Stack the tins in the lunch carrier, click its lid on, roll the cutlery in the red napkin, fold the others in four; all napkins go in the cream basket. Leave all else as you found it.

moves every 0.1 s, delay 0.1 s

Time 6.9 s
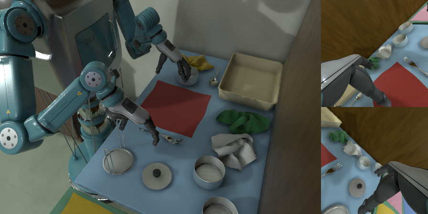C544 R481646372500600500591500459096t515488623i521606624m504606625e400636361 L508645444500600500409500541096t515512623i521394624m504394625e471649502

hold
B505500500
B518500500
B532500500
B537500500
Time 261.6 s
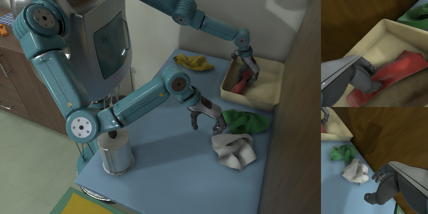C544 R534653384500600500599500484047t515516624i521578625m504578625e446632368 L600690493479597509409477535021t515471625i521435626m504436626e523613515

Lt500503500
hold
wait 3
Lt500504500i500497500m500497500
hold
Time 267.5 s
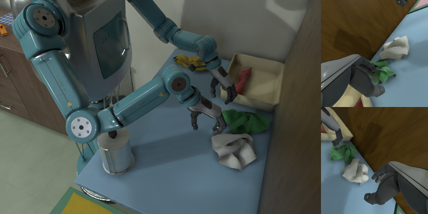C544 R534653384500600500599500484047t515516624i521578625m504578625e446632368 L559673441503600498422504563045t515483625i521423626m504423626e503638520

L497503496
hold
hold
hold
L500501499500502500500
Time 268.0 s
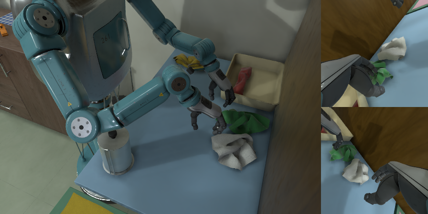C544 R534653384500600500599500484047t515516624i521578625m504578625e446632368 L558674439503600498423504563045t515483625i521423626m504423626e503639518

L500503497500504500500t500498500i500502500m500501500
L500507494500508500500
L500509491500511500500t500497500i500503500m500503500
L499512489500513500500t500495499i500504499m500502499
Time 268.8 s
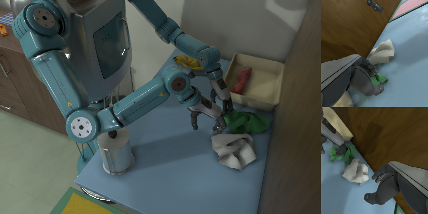C544 R534653384500600500599500484047t515516624i521578625m504578625e446632368 L557682432502600497444504583036t515478624i521428625m504427625e505636516

L500514496500504500500t500494500i500504500m500502500
L500513497500502500500t500504501i500497501m500500501
L500513498
L500512499m500499500
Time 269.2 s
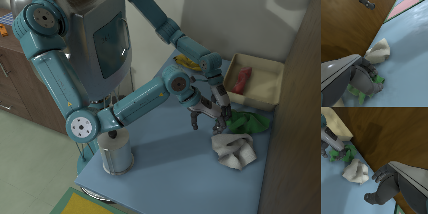C544 R534653384500600500599500484047t515516624i521578625m504578625e446632368 L558688431502600497449503586031t515475624i521430625m504429625e506635513

L500511500
L500508500
L500505500
hold
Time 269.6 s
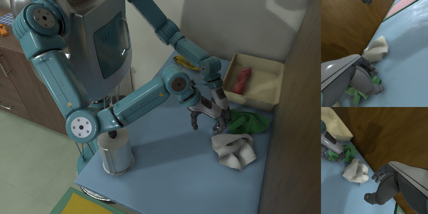C544 R534653384500600500599500484047t515516624i521578625m504578625e446632368 L558692431502600497449503586035t515478624i521428626m504428625e505636512

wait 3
Lt500497500i500502500
Lt500491499i500506499m500502500
Lt500495500i500505500m500505500
Li500503500
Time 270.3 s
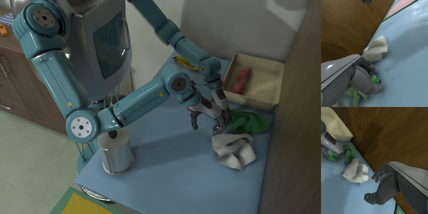C544 R534653384500600500599500484047t515516624i521578625m504578625e446632368 L558692431502600497449503586031t515476624i521430626m504428625e505636512

Lt500497500i500503500m500501500
Lt500501500i500500499m500501500
Lt499500500i500501500
Lt500495498i500504499m500503499
Lt500498500i500500501m500502500
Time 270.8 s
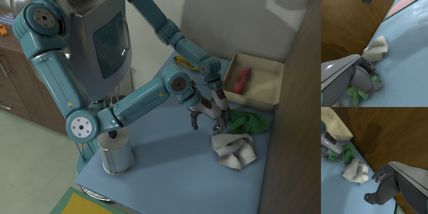C544 R534653384500600500599500484047t515516624i521578625m504578625e446632368 L558692431502600497449503586023t515472624i521435625m504433625e505636512

Lt500495499i500502500
Lt501489497i500506498m500503499
Lt502481494i499513496m500507498
Lt502480492i499513495m500508497
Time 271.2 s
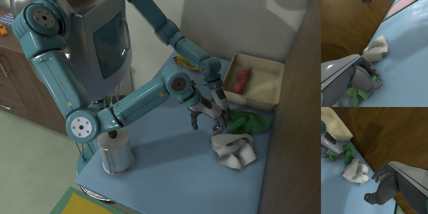C544 R534653384500600500599500484047t515516624i521578625m504578625e446632368 L558692431502600497449503586011t516464622i521440624m504435624e505636512

Lt501485494i499510496
Li500509497m500504499
Lt501488495
Lt502487495i500510497m500503500
Lt502486495i499512496m500504499
hold
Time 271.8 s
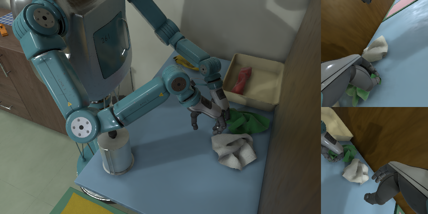C544 R534653384500600500599500484047t515516624i521578625m504578625e446632368 L558692431502600497449503586000t516456620i521443624m504443623e505636512

Lt502485494i499513495m500504499
Li500514495m500505499
Lt502484493
Li500515494
Lt501483492m501505498
Li498515494
hold
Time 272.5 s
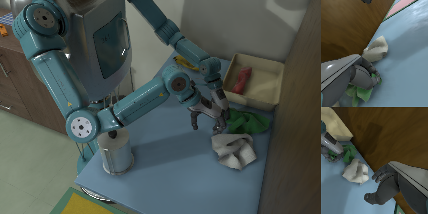C544 R534653384500600500599500484047t515516624i521578625m504578625e446632368 L558692431502600497449503586000t517456622i522443625m504445623e505636512

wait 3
Lt502482492
L500498500
L499494501
L498488503499500500500i499516493m500505498
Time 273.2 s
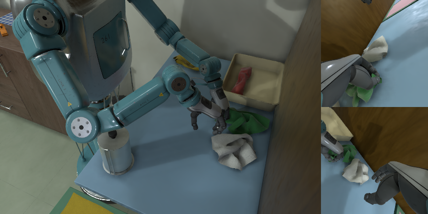C544 R534653384500600500599500484047t515516624i521578625m504578625e446632368 L557691431502600497449503586000t516456622i521443625m505446623e505636512

L497483505498500500500
L496479505
L496479505499500500500
L497481504499500499500
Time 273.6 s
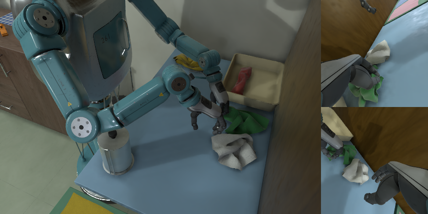C544 R534653384500600500599500484047t515516624i521578625m504578625e446632368 L556684432502600495449505586000t517456622i521443625m504446623e505636516

L497485503
L499490502499500500500
L500496501
hold
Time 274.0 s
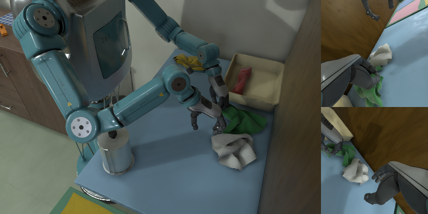C544 R534653384500600500599500484047t515516624i521578625m504578625e446632368 L555678434503600494449507586000t517456622i521443625m504446623e506636519

hold
hold
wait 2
L500495501499499500500
L499490502498499500500
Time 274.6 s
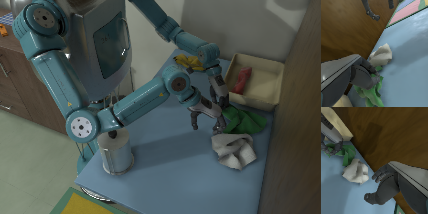C544 R534653384500600500599500484047t515516624i521578625m504578625e446632368 L555678434503600494449507586000t517456622i521443625m504446623e506636519

L499481504497498501500
L499473505495496501500
L499464507493495501500e504497514
L498460508493495501500
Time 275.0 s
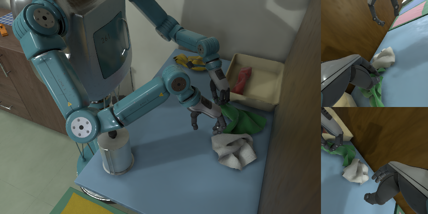C544 R534653384500600500599500484047t515516624i521578625m504578625e446632368 L555670435503599489446511583000t517456622i521443625m504446623e506636522

L499458508493495501500
L499458508492495502500
L499458509492495502500
L499459510492495502500
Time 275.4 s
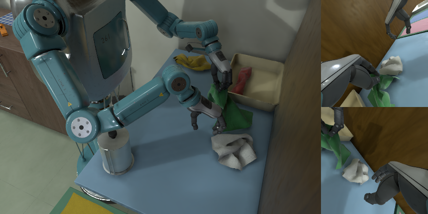C544 R534653384500600500599500484047t515516624i521578625m504578625e446632368 L554653438502597478440519577000t517455622i521443625m504446623e507635528

L499460512492494502500
L499461515491493502500
L499461518490493503500
L499462519490493503500
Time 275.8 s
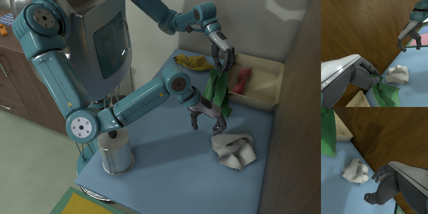C544 R534653384500600500599500484047t515516624i521578625m504578625e446632368 L554635443502594466432526569000t517455622i521443625m504446623e508633532

L499462519491492503500
L499462519491492503500
L499462520491492503500
L499463520491493503500
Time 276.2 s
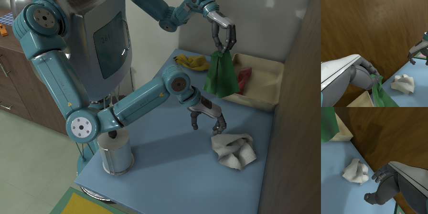C544 R534653384500600500599500484047t515516624i521578625m504578625e446632368 L553616451503587452423533555000t516455622i521443625m504446623e509631537

L498463520492493503500
L498464520493494502500
L498467518494494501500
L499472516495495501500
